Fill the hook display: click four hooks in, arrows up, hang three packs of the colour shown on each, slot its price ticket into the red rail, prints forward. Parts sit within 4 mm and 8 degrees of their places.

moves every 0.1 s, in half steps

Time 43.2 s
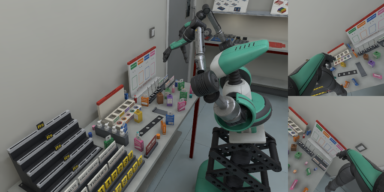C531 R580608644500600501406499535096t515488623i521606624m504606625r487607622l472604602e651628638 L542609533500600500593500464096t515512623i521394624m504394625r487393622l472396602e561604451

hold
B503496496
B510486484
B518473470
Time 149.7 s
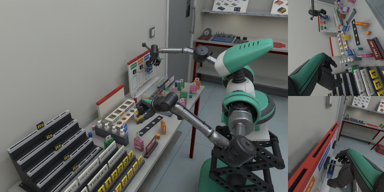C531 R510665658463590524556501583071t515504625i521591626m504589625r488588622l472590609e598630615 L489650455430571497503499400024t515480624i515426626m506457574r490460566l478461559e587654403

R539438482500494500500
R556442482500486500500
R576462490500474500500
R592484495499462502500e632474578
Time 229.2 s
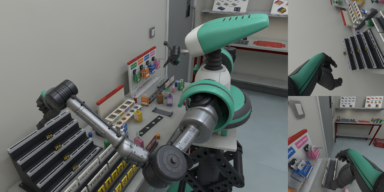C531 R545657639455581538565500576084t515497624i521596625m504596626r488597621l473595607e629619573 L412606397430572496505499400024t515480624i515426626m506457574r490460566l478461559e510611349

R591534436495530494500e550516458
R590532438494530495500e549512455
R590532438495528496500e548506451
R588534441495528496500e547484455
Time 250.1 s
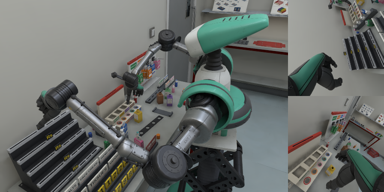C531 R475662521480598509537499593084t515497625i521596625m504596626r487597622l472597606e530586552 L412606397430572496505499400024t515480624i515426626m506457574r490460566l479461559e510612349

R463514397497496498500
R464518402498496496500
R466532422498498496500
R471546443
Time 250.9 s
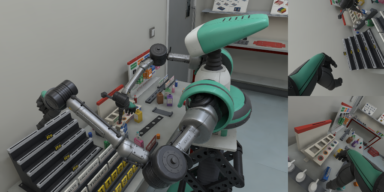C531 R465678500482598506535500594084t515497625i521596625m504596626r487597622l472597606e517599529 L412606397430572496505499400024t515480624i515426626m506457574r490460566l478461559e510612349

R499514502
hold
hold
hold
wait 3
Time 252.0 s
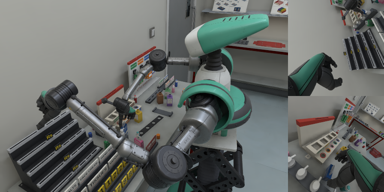C531 R464687500482598506532500595067t515505625i521586626m504588626r488588622l473579609e516609529 L412606397430572496505499400024t515480624i515426626m506457574r490460566l478461559e510612349

R494554501t500510500i500489500m500488500r500488500l500498500e501556496
R496534499t500509500i500494500m500493500r500490500e502536497
R498518499t500509500i500495500m500494500r500495500e503524500
R500512500t500499499i500498499m500499499r500495500l500497500e503518502
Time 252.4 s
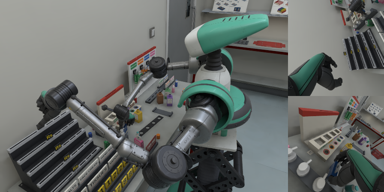C531 R462696500482598506530500595050t515513625i521578626m504578626r488576622l472577609e517618529 L412606397430572496505499400024t515480624i515426626m506457574r490460566l478461559e510612349

Rt500503499i500496499m500498499e503510502
Rt500508499i500494499m500497499
Rt500510500i500495500
Rt501512499i500493500m500495500r500498500l500498500
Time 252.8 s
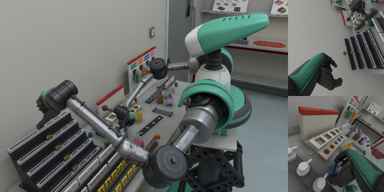C531 R462697500482598506530500595048t515514625i521576625m504577625r488572622l472574609e517619529 L412606397430572496505499400024t515480624i515426626m506457574r490460566l478461559e510611349

Ri500492500r500497500l500497500
R500494500t501512498m500494499r500497500
R500484500i500492499
R499464502
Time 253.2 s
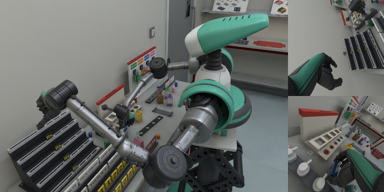C531 R463695500482598506530500596047t515514624i521576626m504576626r488569622l472571609e517619529 L412606397430572496505499400024t515480624i515426626m506457574r490460566l478461559e510611349

R499442502
R500418503
R502404504e501440516
R509408517e508428526
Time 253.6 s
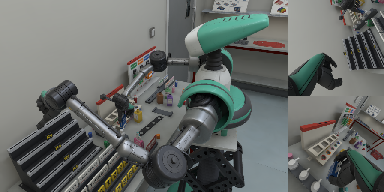C531 R463677500482598505530500596047t515514624i521575626m504576626r488569622l472571609e517610533 L412606397430572496505499400024t515480624i515426626m506457574r490460566l478461559e510612349

R519424537e515428536
R531450561500504500500e526440555
R541470581e537454571
R549486598501506498500e547452573 Le500502500
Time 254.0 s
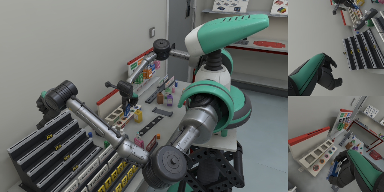C531 R469668514481598506531500595047t515514624i521575626m504576626r488569622l472571609e522597544 L412606397430572496505499400024t515480624i515426626m506457574r490460566l478461559e510612349

R553492603501506498500e554454574
R554496604500506497500
R554494601498506499500
R554496601500506500500
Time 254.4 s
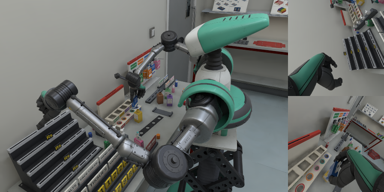C531 R480667536482598506535501594047t515514624i521575626m504576626r488569622l472571609e535590560 L412606397430572496505499400024t515480624i515426626m506457574r490460566l478461559e510611348

R553494603501506498500
R553496603501506498500
R553496603501506498500
R552494600500506500500
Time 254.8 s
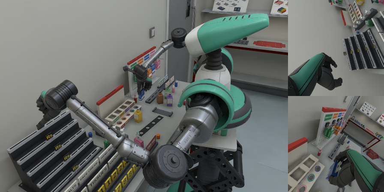C531 R491666558482598507539500592047t515514624i521575626m504576626r488569622l472571609e551590574 L412606397430572496505499400024t515480624i515426626m506457574r490460566l479461559e510611348

R554494601500506500500
R553494603500506500500
R553496603501506498500
R551496602501506498500
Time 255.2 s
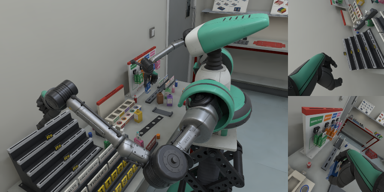C531 R501665579483598507542500591047t515514624i521575626m504576626r488569622l472571609e571593583 L412606397430572496505499400024t515480624i515426626m506457574r490460566l478461559e510611348

R552496600e594544521
R552494600502506501500
R551496602
R550492603502506501500
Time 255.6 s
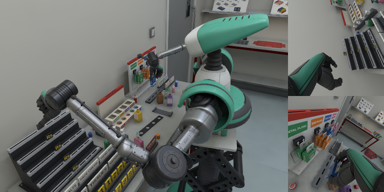C531 R510664598483598508545500589047t515514624i521575626m504576626r488569622l472571609e589602586 L412606397430572496505499400024t515480624i515426626m506457574r490460566l478461559e510612349

R553496603500506500500
R551496602500506500500
R551494602500506500500
R551494602503506500500
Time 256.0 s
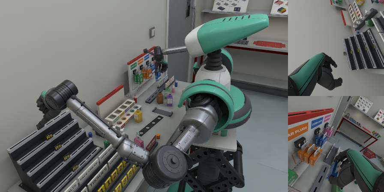C531 R521663620483598508549501587047t515514624i521575626m504576626r488569622l472571609e602608585 L412606397430572496505499400024t515480624i515426626m506457574r490460566l478461559e510612349

R549496600502506501500
R542496600
R533496593500504500500
R514498578503504500500
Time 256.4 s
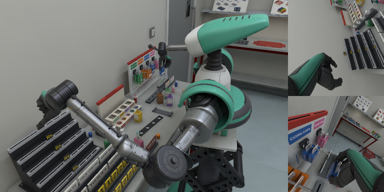C531 R531663643484598509552501586047t515514624i521575626m504576626r488569622l472571609e605610585 L412606397430572496505499400024t515480624i515426626m506457574r490460566l478461559e510612349

R495500559
R483502535
R481502518
hold
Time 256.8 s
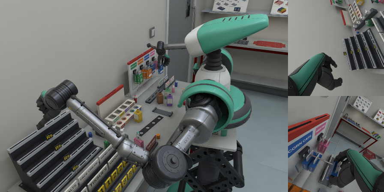C531 R528663650484598510552500585047t515514624i521575626m504576626r488569622l472571609e600607586 L412606397430572496505499400024t515480624i515426626m506457574r490460566l478461559e510612349

R496500502500502500500
hold
hold
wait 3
R497500500502498501500
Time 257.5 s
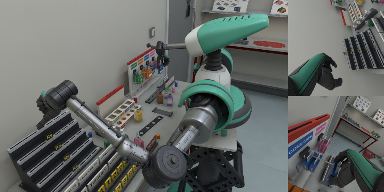C531 R528663650484598510553500585047t515514624i521575626m504576626r488569622l472571609e599607586 L412606397430572496505499400024t515480624i515426626m506457574r490460566l478461559e510612349

R496500502503496502500
R491500506504496501500
R486502509506496502500
R478502513504496501500
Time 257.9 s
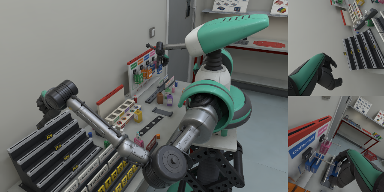C531 R526663651483598513550498586047t515514624i521575626m504576626r488569622l472571609e598607586 L412606397430572496505499400024t515480624i515426626m506457574r490460566l479461559e510612349

R471504518501496498500
R467504523498498493500
R467504523496500492500
R474502515
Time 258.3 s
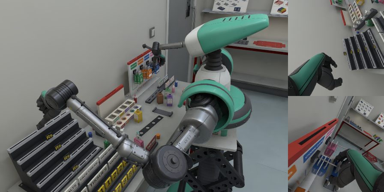C531 R520664655485598512549497587047t515514624i521575626m504576626r488569622l472571609e588604587 L412606397430572496505499400024t515480624i515426626m506457574r490460566l478461559e510612349

R484500508500500497500
R496500502
R500500500
R501502498t501512499i499492498
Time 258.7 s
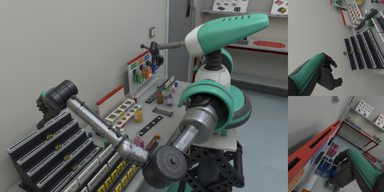C531 R517665656487599511549497587047t515514624i521575626m504576626r488569622l472571609e585604586 L412606397430572496505499400024t515480624i515426626m506457574r490460566l478461559e510612349

R500504500
hold
hold
R501500498
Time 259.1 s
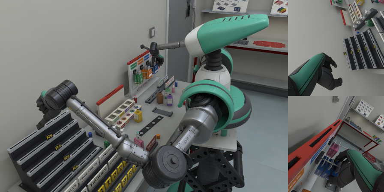C531 R517665656487599511549497587047t515513624i521575625m504575625r488569622l472571609e585604586 L412606397430572496505499400024t515480624i515426626m506457574r490460566l478461559e510612349

hold
hold
R499500502
R496500502
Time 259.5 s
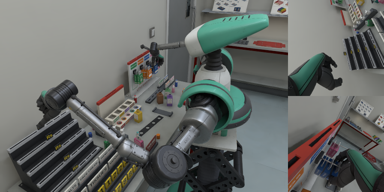C531 R517666656487599511549497587047t516513624i521575625m504575625r488569622l472571609e585604586 L412606397430572496505499400024t515480624i515426626m506457574r490460566l479461559e510612349

hold
hold
hold
hold
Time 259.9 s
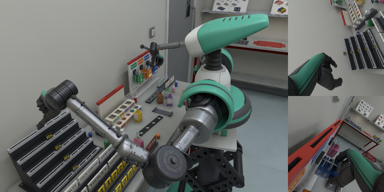C531 R517666656487599511549497587047t516513624i521575625m504575625r488569622l472571609e584604586 L412606397430572496505499400024t515480624i515426626m506457574r490460566l478461559e510612349

Rt500509499i500495499m501497499
R500502500t500503500i500498500m500499500
Rt500499500i500501500m500501500r500501500l500501500
Rt500498500i500501500m500501500r500502500l500502500
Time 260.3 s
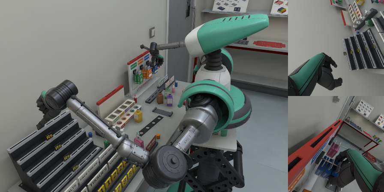C531 R517666656487599511549497587048t515513624i521576625m504576626r488569622l472571609e584604586 L412606397430572496505499400024t515480624i515426626m506457574r490460566l478461559e510612349

R500504500t500498500i500502500m500502500r500503500l500503500
R500502500t500498500i500502500m500503500r500503500l500503500
R501490498t500495500i500507500m500508500r500508500l500508500
R502476497t500491500i500512500m500512500r500516500l501515500
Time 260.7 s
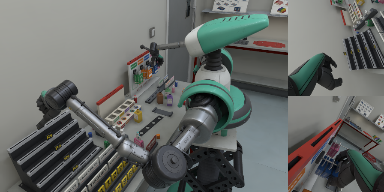C531 R517666656487599511549497587056t515509624i521579625m504580626r488574622l472576609e584604586 L412606397430572496505499400024t515480624i515426626m506457574r490460566l478461559e510612349

R506456495t500487500i500516500m500516500r500519500l500521497
R507438490t500491500i500512500r500518500
R507430478500504500500i500507500
R501432463500508500500
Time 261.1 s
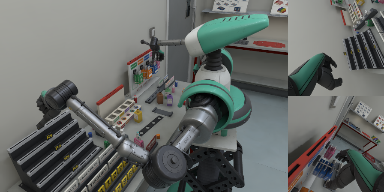C531 R518654654487599511550497587084t515497624i521595625m504596626r487596622l472596606e588602586 L412606397430572496505499400024t515480624i515426626m506457574r490460566l478461559e510612349

R492452438498516499500
R485474418498522499500
R479496401500526500500
R474506392500528500500
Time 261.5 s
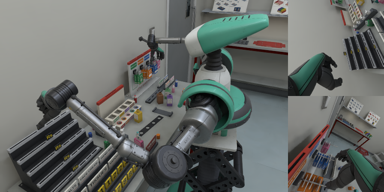C531 R516648638488598513562497579084t515497624i521596625m504596626r488597622l472597606e588601586 L412606397430572496505499400024t515480624i515426626m506457574r490460566l478461559e510612349

R473510389498530499500
R473512389498530499500
R472512388498530499500
R473512387498530499500e443486492
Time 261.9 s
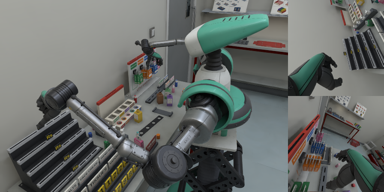C531 R511650615491598515577497564084t515497624i521596625m504596626r488597622l472597606e580600586 L412606397430572496505499400024t515480624i515426626m506457574r490460566l478461559e510612349

R473510387500530500500e440472487
R473510389500530500500e439460481
R473510389498530499500e433462476
R473510389498530499500e432470474
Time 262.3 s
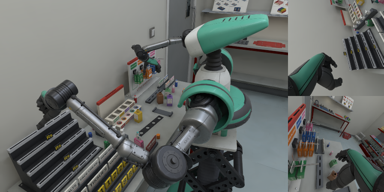C531 R506652592494598517589498546084t515497624i521596625m504596626r488597622l472597606e568593582 L412606397430572496505499400024t515480624i515426626m506457574r490460566l478461559e510612349

R473512389500530500500e433480472
R473512389500530500500e435488470
R475512388500530500500e434486465
R473510387499530502500e434478458
